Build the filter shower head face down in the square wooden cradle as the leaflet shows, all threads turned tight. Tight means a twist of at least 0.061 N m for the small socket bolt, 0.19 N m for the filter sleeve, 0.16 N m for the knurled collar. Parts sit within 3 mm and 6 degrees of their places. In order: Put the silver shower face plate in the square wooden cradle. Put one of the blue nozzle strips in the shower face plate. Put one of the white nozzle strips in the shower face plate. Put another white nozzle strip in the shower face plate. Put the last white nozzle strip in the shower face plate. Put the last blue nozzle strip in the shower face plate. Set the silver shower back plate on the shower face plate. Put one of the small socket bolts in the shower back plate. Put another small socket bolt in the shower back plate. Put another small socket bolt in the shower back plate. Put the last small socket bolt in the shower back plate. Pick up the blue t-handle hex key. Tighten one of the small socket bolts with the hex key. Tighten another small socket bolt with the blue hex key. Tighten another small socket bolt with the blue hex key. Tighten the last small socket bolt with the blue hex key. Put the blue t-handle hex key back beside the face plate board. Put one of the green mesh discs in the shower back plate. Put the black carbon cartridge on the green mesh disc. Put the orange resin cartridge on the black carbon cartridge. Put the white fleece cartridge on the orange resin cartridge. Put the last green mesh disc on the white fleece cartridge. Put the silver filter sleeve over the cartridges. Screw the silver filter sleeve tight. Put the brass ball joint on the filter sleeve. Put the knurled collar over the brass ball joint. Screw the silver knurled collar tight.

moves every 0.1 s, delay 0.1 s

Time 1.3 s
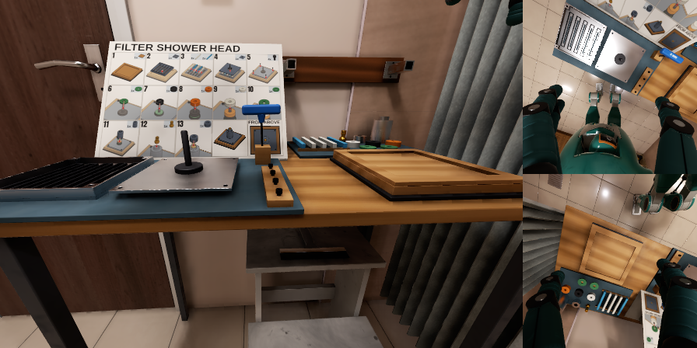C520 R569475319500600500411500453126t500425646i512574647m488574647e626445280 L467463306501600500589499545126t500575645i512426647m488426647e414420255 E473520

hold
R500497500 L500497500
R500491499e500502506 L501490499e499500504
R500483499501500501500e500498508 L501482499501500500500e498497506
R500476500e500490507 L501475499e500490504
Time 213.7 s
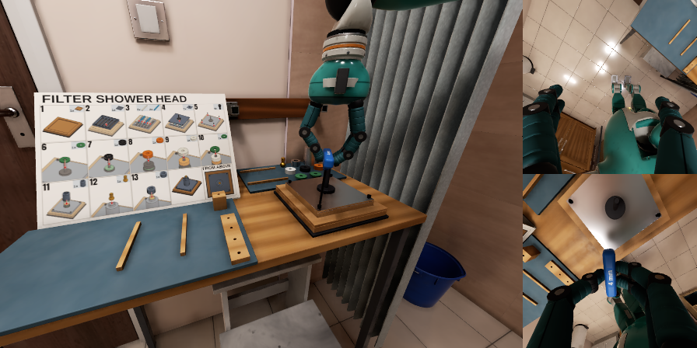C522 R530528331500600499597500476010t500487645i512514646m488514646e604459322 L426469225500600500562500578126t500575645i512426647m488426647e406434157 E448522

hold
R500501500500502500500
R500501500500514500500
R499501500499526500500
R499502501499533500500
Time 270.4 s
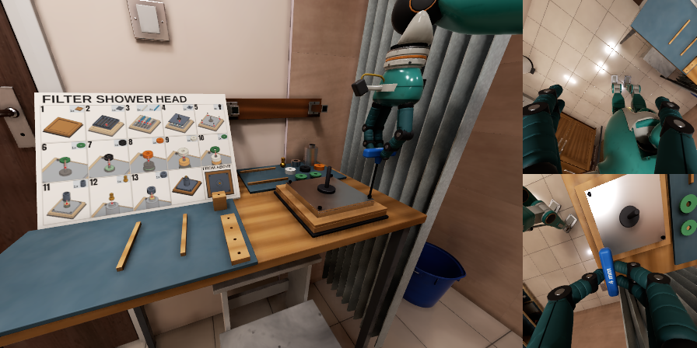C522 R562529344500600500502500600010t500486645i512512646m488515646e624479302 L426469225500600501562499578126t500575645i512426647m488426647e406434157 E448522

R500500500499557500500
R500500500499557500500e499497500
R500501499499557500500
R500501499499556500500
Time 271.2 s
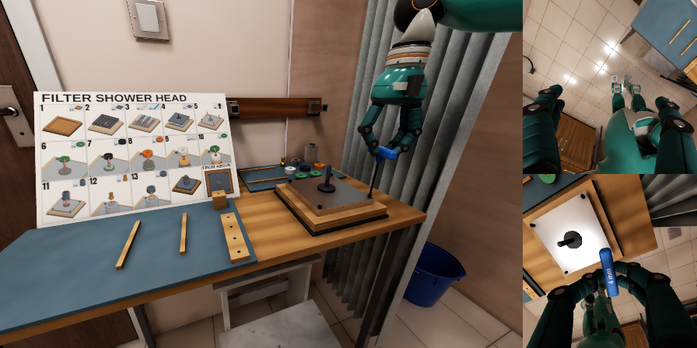C522 R562529344500600500599500490010t500486645i512512646m488515646e624479302 L426469225500600500562499578126t500575645i512426647m488426647e405433157 E448522

R500497500500482500500
R500495500500488500500
R500496501501474500500e501496500
R500498501501454500500
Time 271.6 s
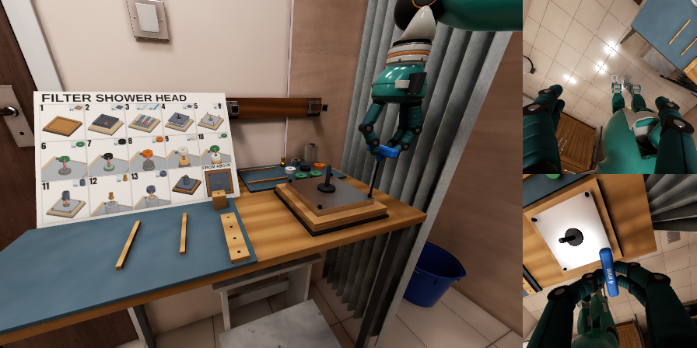C522 R562528344500600500600500506010t500486645i512512646m488515646e624479302 L426469225500600500562500578126t500575645i512426647m488426647e405433157 E448522

R501499500501444500500
R500500500501442500500i500489496m500479489
R500500501501441500500
R499500501501441500500
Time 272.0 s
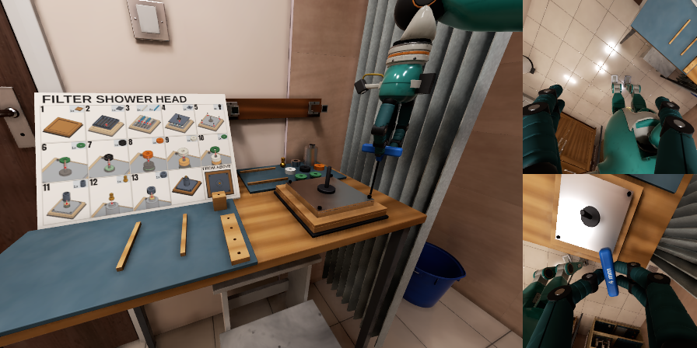C522 R562528344500600500568500573010t500486645i512512646m488515646e624479302 L426470225500600500562500578126t500575645i512426647m488426647e406434157 E448522

R499499501501441500500e500498501
R499499500501441500500
R500500500501441500500
R499500500501441500500
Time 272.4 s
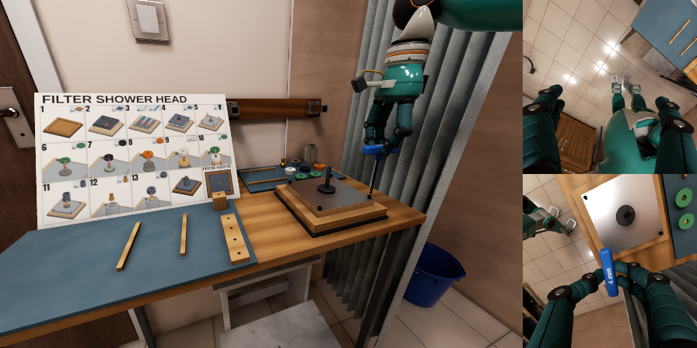C522 R562528344500600500488500599010t500486645i512513646m488515646e624479303 L426470225500600500562499578126t500575645i512426647m488426647e406434157 E448522

R499500500501441500500e500499500
R499500500501441500500
R500500499501441500500
R500499499501441500500
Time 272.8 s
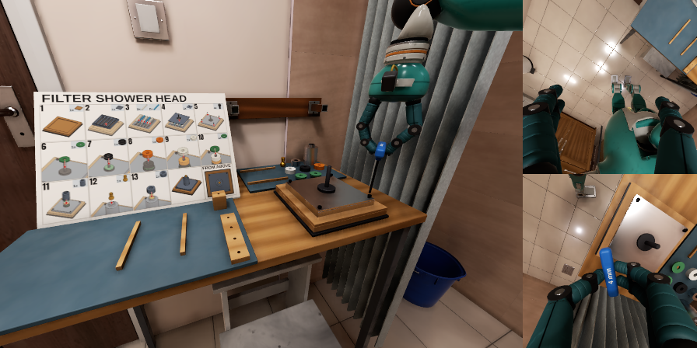C522 R562527344501600499416501555010t500486645i512513646m488515646e623479303 L426469225500600500562500578126t500575645i512426647m488426647e405434157 E448522

R500500499501441500500e500499500
R500500500501441500500
R500499500501441500500
R500499499501441500500
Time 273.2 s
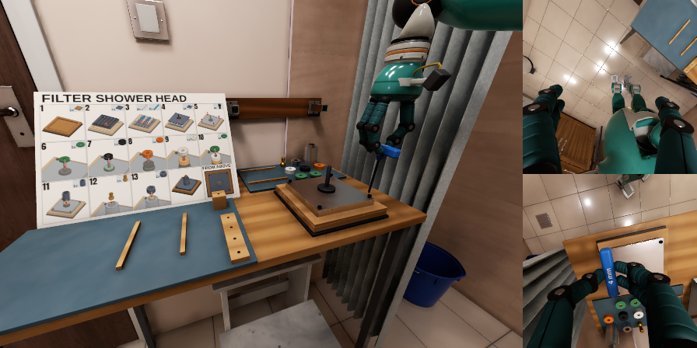C522 R562527344500600500404500471010t500486645i512513646m488515646e623480303 L426469225500600500562499578126t500575645i512426647m488426647e405433157 E448522

R500500499501441500500e501500499
R500500499501441500500
R500500499501441500500
R501500500502441500500
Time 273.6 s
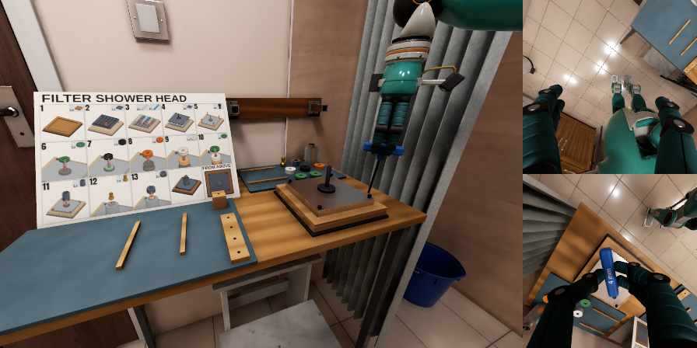C522 R562527343500600500461500408010t500486645i512513646m488515646e624480303 L426469225500600500562499578126t500575645i512426647m488426647e406434157 E448522

R501500500502441500500e500499499
R501499500501445500500
R500499500500465500500
R500500500
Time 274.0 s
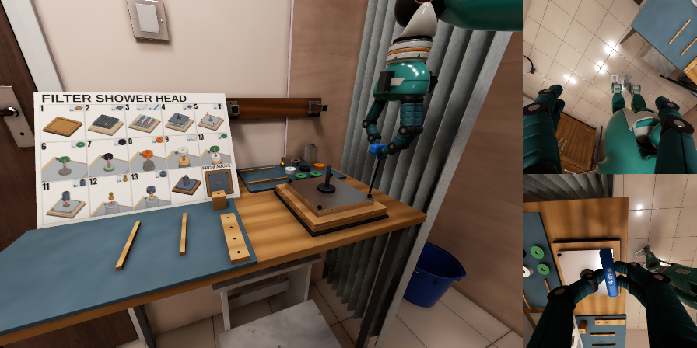C522 R562527343500600500544500410010t500486645i512513646m488515646e624480302 L426469225500600500562500578126t500575645i512426647m488426647e405434157 E448522

hold
hold
R502501502
R503503503
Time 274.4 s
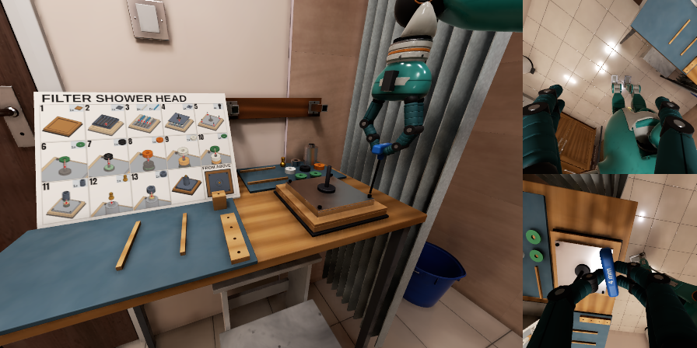C522 R562527343500600500553500415010t500486645i512513646m488515646e624481302 L426469225500600500562500578126t500575645i512426647m488426647e405434157 E448522

hold
hold
hold
R500500501
R500501501
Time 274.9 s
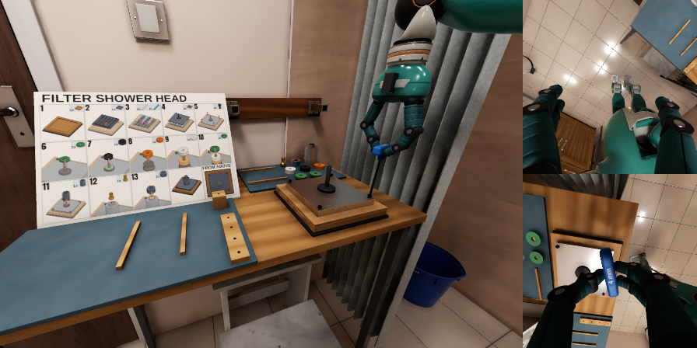C522 R563528344500600500553500415010t500486645i512513646m488515646e624481302 L426469225500600500562499578126t500575645i512426647m488426647e405434157 E448522

R500503501
R500504500
hold
hold
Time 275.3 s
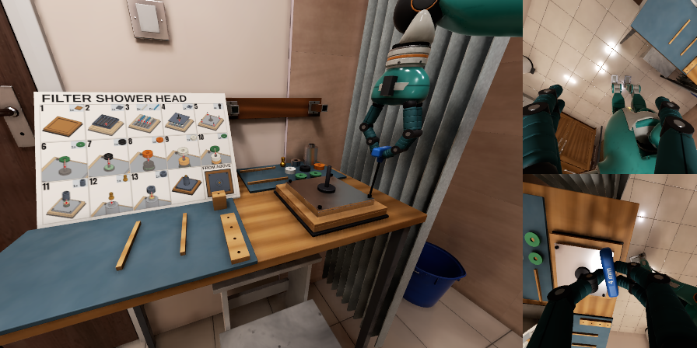C522 R563529344500600500553500415010t500486645i512513646m488515646e624481302 L426469225500600500562499578126t500575645i512426647m488426647e405434157 E448522

hold
R501500500500523500500
R501500499500546500500
R501500498499556500500
R500500498499557500500
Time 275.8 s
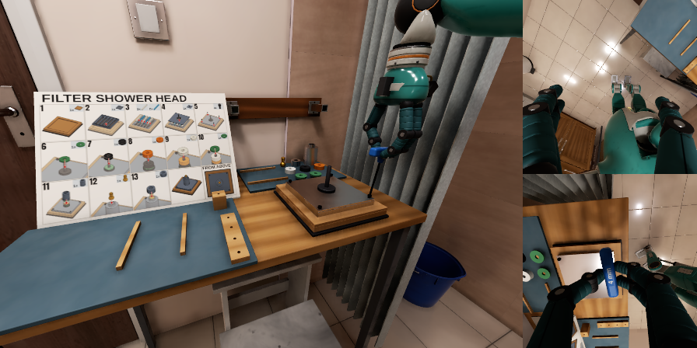C522 R563529344500600500523500403010t500486645i512513646m488515646e624482302 L426469225500600500562499578126t500575645i512426647m488426647e405434157 E448522

R500500498499557500500e501498499
R499500497499557500500
R499500498499557501500
R499500498499557501500
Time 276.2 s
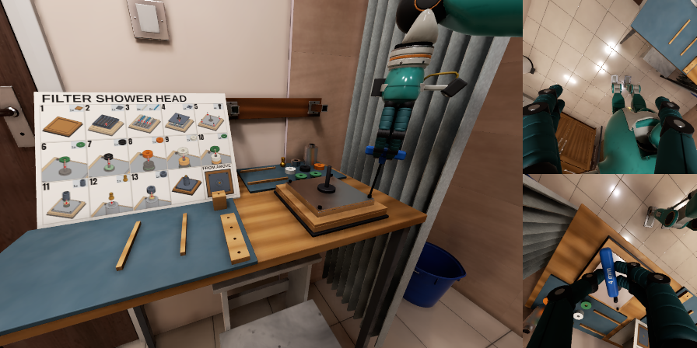C522 R563529343500600500442500419010t500486645i512513646m488515646e625482301 L426469225500600500562499578126t500575645i512426647m488426647e406434157 E448522

R498500499499557500500
R498500499499558500500
R498500500499558500500e499497502
R498500500499557501500
